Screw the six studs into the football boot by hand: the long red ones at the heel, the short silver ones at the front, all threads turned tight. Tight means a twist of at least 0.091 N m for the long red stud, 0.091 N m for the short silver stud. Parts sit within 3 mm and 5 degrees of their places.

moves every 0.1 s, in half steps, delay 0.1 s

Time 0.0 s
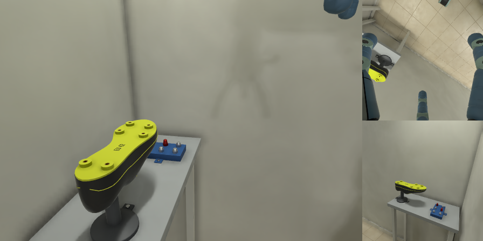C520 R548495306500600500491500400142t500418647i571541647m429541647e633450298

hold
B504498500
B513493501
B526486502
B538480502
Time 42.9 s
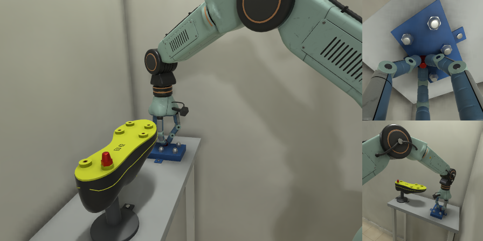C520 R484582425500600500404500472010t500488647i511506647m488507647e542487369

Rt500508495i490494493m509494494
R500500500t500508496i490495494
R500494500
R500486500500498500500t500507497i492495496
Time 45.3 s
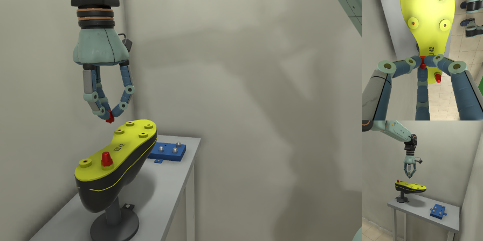C520 R462535352500600501577501436008t500489646i510506646m489507646e547468333

R475506419497440500500
R479510433498452501500
R487516458498470501500
R494522481500486500500
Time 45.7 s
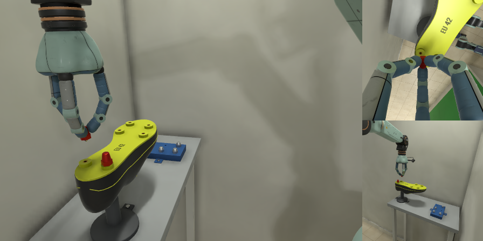C520 R458537337500600500594500467008t500489646i510506646m489507646e545469329

R498516494500494500500i492494495m509496495
hold
hold
hold
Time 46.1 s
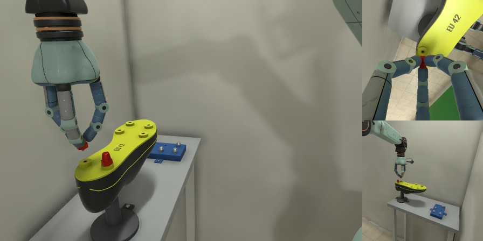C520 R458539337500600500595500470008t500489646i510506646m489507646e544470329

R500514503
R498528504
R497526503
R500518500
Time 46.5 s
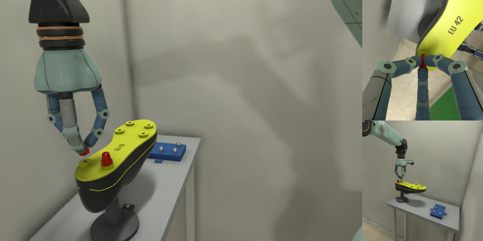C520 R457543337500600500595500470008t500489646i510506646m489507646e543470329

R502512499
R500508500
R500506500
hold
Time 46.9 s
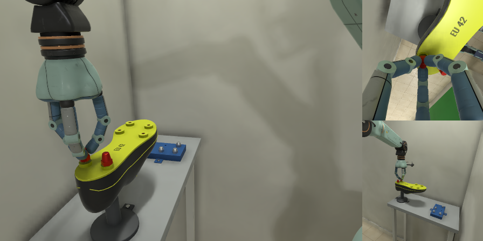C520 R457545337500600500595500470008t500489646i510505646m489507646e543470329

hold
R500502500500550500500t500509496i489494494m510494495
R500502500498600501500t500509495
R500502500498618501500
R500502500500620500500i488494493m510493494
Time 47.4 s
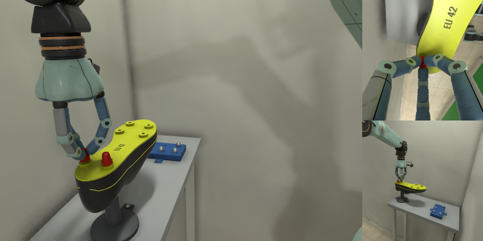C520 R458545337499600500570500429008t500490646i510505646m489507646e544470329

R499502498499618498500
R499502498500618500500
R499502498500618500500
R499502498498618501500
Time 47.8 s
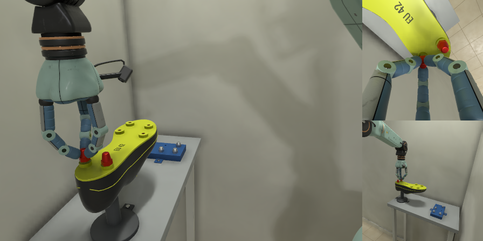C520 R458545337500600500488500401008t500489646i511505646m490507645e543470329

R500502500498620501500
R498502501500618500500
R497502500500618500500
R497502500500618500500
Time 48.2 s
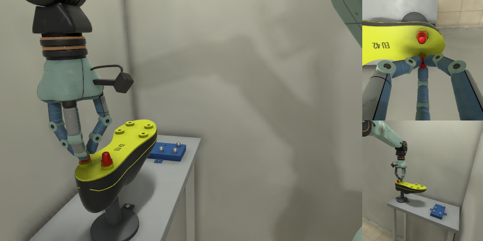C520 R458545337500600500415500448008t500489646i511505646m490507645e543470329

R498502501500618500500
R498502501500618500500
R498502501500620503500
R498502501500620503500i488496494m509493495
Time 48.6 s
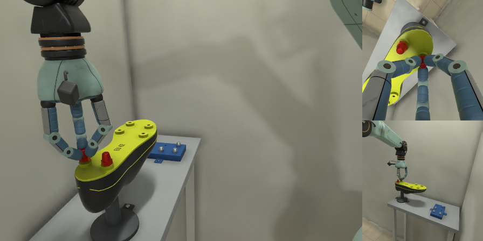C520 R458545337500600500406500534008t500489646i511505646m490507645e544470329

R498500501500618500500
R498502501500618500500
R500502503500620500500
R501500502500618500500
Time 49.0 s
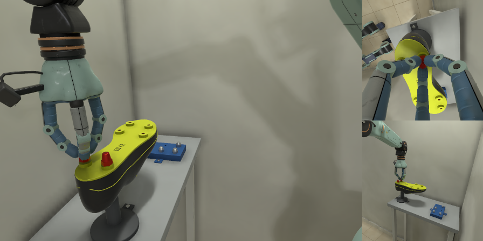C520 R458545337500600500468500595008t500489646i510505646m489506646e543470329

R501502502500620500500
R501502502500620500500
R501502502500620500500
R501502502501618502500
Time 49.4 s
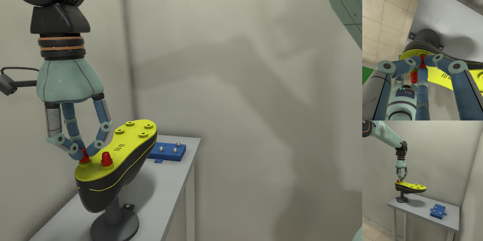C520 R457545337500600500555500584008t500489646i510505646m489506646e543471329

R503502500501620502500
R503502500500610500500t500507497i491497495m507495496
R502502499500566500500t500502499i497499499m502498499
R502502499500514500500t500499500i501501500m499501500
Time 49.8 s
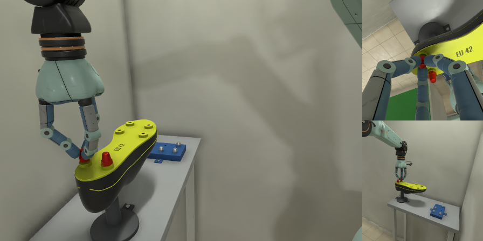C520 R458546337500600500599500517008t500489646i510505646m489506646e544470329

R502502499500452500500t500497500i503502500m497502500
R500502500499404498500t500497500m497502500
R500500500500382500500
R500498500500380500500m499500500
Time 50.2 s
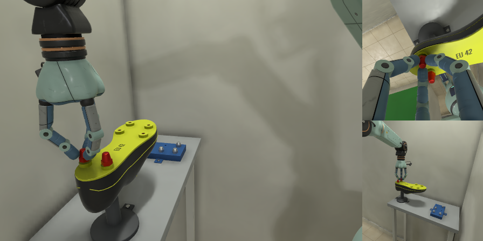C520 R458546337500600500582500558014t500485646i513507646m487508646e544470329

R500498500500382500500t500498500i501501500
R500500500500382500500i501501500m499500500
R500500500500382500500
R500500500502382499500i501501501m499501501
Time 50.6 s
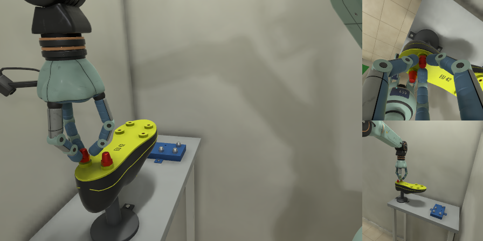C520 R458546337500600500506500600017t500483646i514508646m486508646e544470329

R500500500502382499500
R500500500500382500500
R500498500500382500500
R500498500500382500500
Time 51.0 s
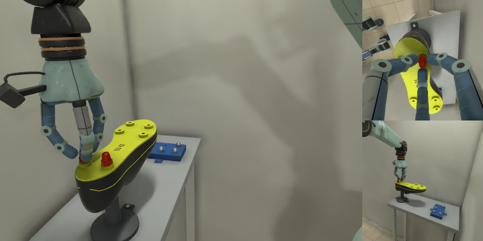C520 R458546337500600500425500566019t500483646i515509647m485509647e544470329

R500500500499382498500
R500500500500382497500
R500500500502380499500
R500500500500380500500t500499500
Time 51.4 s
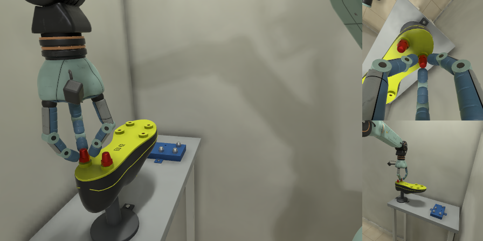C520 R458545337500600500401500483019t500483646i515509647m485509647e543470329

R500500500500382500500
R500500500500382500500
R500500500500382500500
R500500500500382500500
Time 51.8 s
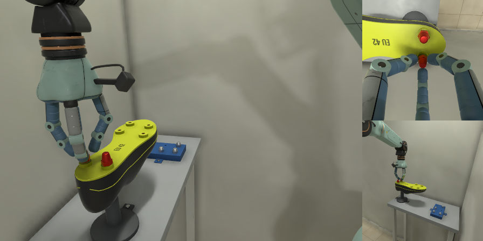C520 R458545337500600500452500413019t500482646i515509647m485509647e544470329

R500500500502382499500
R500500500502382499500
R500500500500380500500
R500500500500380500500t500504500i495497500m505497500
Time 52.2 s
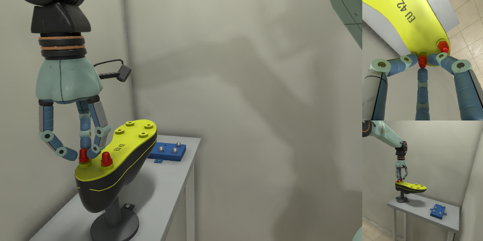C520 R458545337500600500527500404019t500482646i515509647m485509647e543470329

R500498500500382500500
R500498500500390500500t500504501i495497500
R500500500500432500500t500504500i495497499m505497499
Rt500505500i499499499m501500499
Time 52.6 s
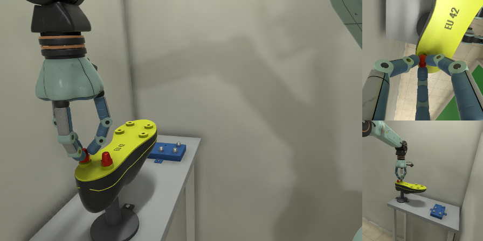C520 R458545337500600500594500465011t500486647i511507647m488507647e544470329

Rt500502499i497498498m503499498
Rt500505497i492495495m508496496
R500500500500508500500t500508495i487492492m513493493
R500500500500550500500t500512494i484490490m516491491
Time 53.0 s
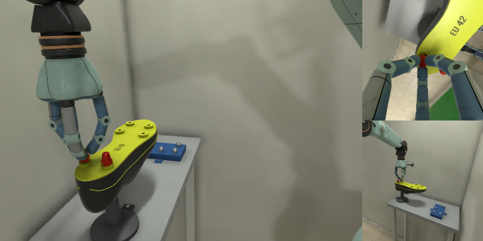C520 R458545337500600500595500469009t500488647i510506647m489506646e544470329

R500500500500594500500
R500500500500614500500
R500500500500618500500i484492490
R500500500500620500500
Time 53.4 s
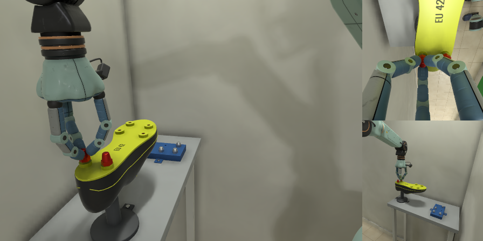C520 R458545337500600500553500415007t500488646i510505646m490506646e544470329

R500500500500618500500t500511494
R500500500500620500500
R500500500500620500500
R500500500500618500500
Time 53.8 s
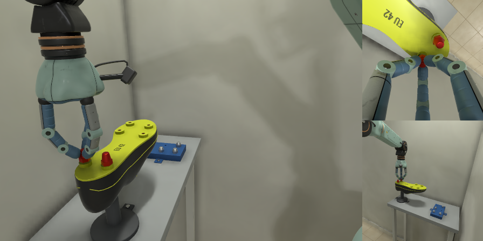C520 R458545337500600500466500406007t500488646i510505646m490506646e543470329

R500500500500618500500
R500500500500618500500
R500500500500618500500i483493491m514490491
R500500500498618501500
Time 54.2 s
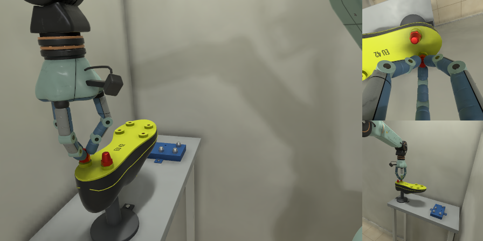C520 R458545337501600500405501468007t500488646i510505646m490506646e543471329

R500500500500618503500
R501500502500618500500
R500500500500620500500
R500500500500620500500
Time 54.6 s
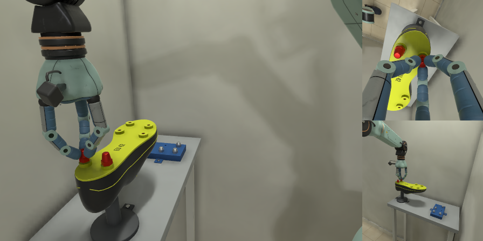C520 R458545337500600500416500554007t500488646i510506647m490506646e543470329

R500500500500618500500
R500500500500618500500
R500500500500618500500
R500500500500618500500
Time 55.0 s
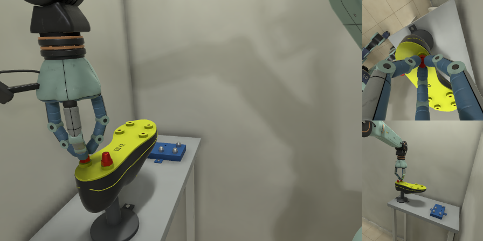C520 R458545337500600500490500600007t500488646i510506647m490506646e543471329

R500500500501620502500
R502500499501620502500
R502500499498618501500
R500500500498620501500
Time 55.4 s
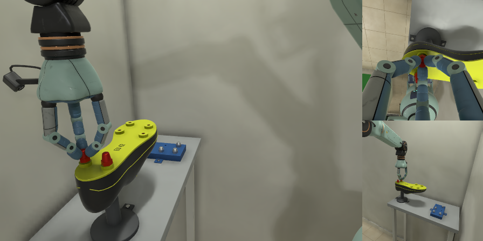C520 R458545337500600500572500569007t500488646i510506647m490506646e544470329

R500500500500610500500t500508496i487495493m511493494
R500500500500566500500t500503499i496498498m504498498
R500500500500514500500t500499500i501501500m499501500
R500500500500452500500t500497500i503502500m497501500
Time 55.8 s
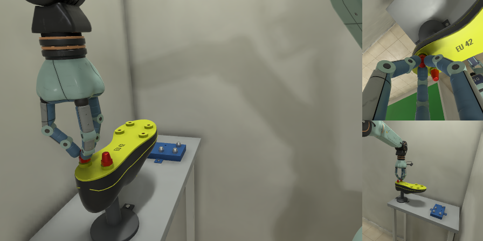C520 R458545337500600500599500514008t500488647i510506647m490506647e544470329

R500500500502404499500t500496500i504502500m496502500
R500500500502386499500
R500500500500382500500t500498500i503502500
R500500500500382500500
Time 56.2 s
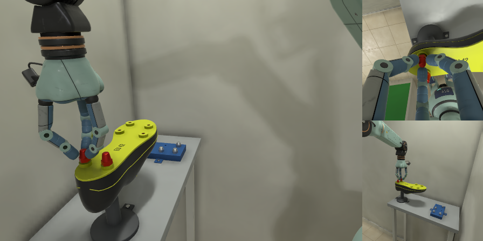C520 R458545337500600500567500574016t500484647i514508647m486508647e544470329

R500500500500380500500t500499500
R500500500500380500500i501500500
R500500500499380498500
R500500500499382498500
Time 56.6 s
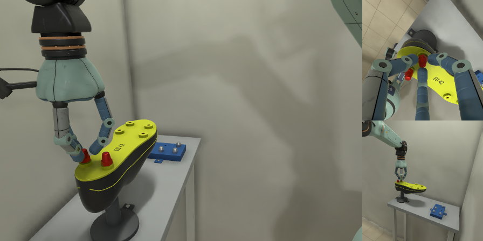C520 R458545337500600500483500599019t500483647i515509647m485508647e544470329

R500500500500382500500
R500500500500382500500
R500500500500382500500
R500500500500382500500
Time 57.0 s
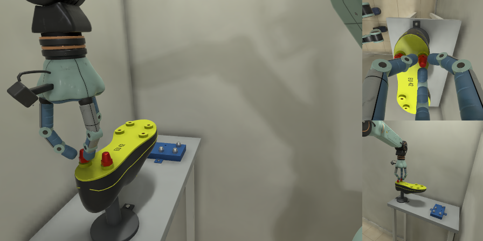C520 R458545337500600500412500548019t500483647i515509647m485508647e544470329

R500500500502382499500
R500500500502382499500
R500500500500382500500
R500500500500380500500
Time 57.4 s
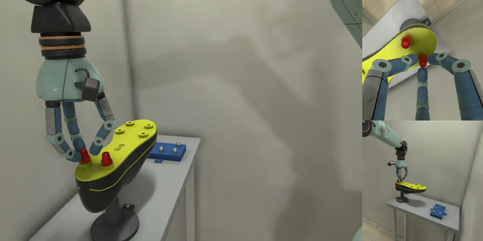C520 R458545337500600500407500462019t500483647i515509647m485508647e544470329

R500500500500380500500
R499500498500382500500
R500500500500382500500
R500500500502382499500
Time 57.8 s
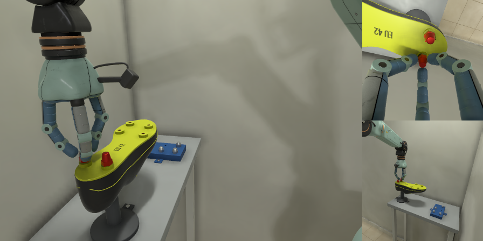C520 R458545337500600500472500404019t500483647i515509647m485508647e544470329

R500500500502380499500
R500502500500380500500
R500502500500384500500t500505500i495497500m505497500
R500500500500384500500
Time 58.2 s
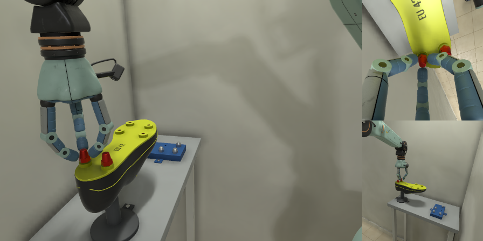C520 R458545337500600500558500419019t500483647i515509647m485508647e543470329

R500498500500390500500t500505500i495497500
R500500500500430500500t500505500i494497500m505497500
Rt500503499i496498498m505498498
Rt500507496i490494494m511495494
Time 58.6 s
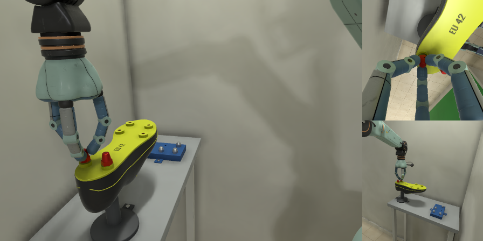C520 R458545337500600500595500469009t500488647i511507648m488506648e543470329

Rt500511493i485491489m516492489
R500500500500508500500t500512493i485490489m517492489
R500500500500550500500t500511494i485491490m516493490
R500500500500594500500
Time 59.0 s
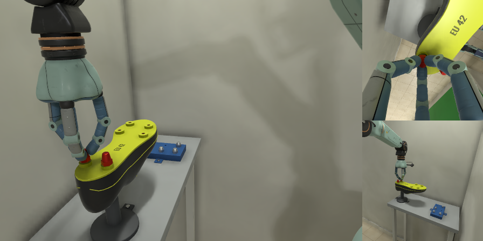C520 R458545337500600500593500463007t500489646i510506647m490505647e543470329

R501498502500616500500
R501498502500620500500
R500500500500620500500
R500500500500620500500
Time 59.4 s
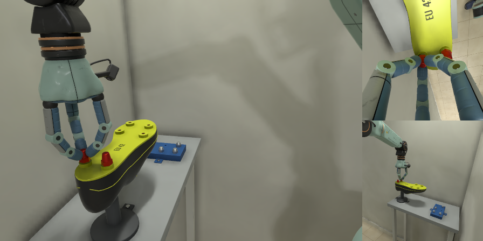C520 R458545337500600500532500405007t500489646i510506647m490505647e543470329

R500498500500618500500
R500498500500618500500
R500500500500618500500
R502500499500618500500
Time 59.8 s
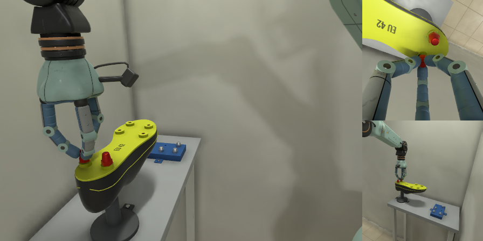C520 R458545337500600500446500416007t500489646i511505647m490505646e543470329

R502498499500618500500
R500498500500620500500
R500500500500618500500
R500500500500618503500
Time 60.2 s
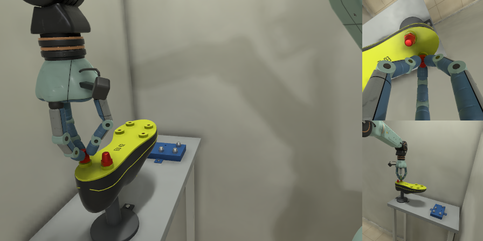C520 R458546337501600500402501479007t500489646i511505647m490505646e543471329

R500498500500618503500
R500498500500620500500
R500500500500618500500
R500500500500620500500
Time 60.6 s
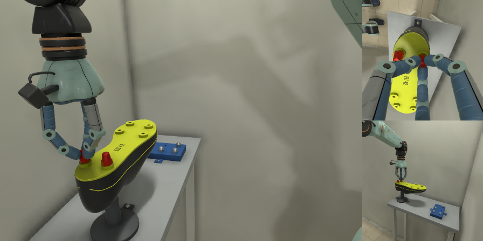C520 R458546337500600500430500572007t500488646i511505647m490505646e543470329

R500498500498618501500
R500498500498620501500i484493491m514491491
R500500500500618500500
R500500500500620500500
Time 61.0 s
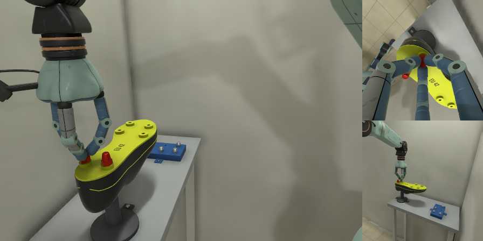C520 R458546337500600499513501599007t500489646i511505647m490505646e543470329

R500498500500620500500
R500498500500618500500
R500500500500620500500
R500500500501610502500t500508496i488494493m511494493
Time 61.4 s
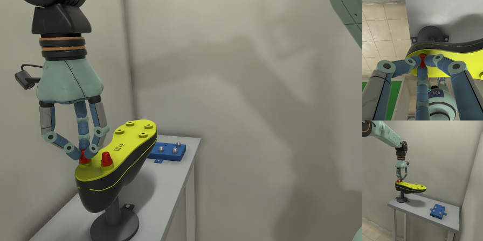C520 R458546337500600499586500552007t500489646i510506647m490505646e544470329

R500498500500566500500t500503499i496498498m504498498
R500498500500514500500t500499500i501501500m499500500
R500500500500452500500t500497500i503502500m497501500
R500500500502404499500t500495500i504502500m496502500
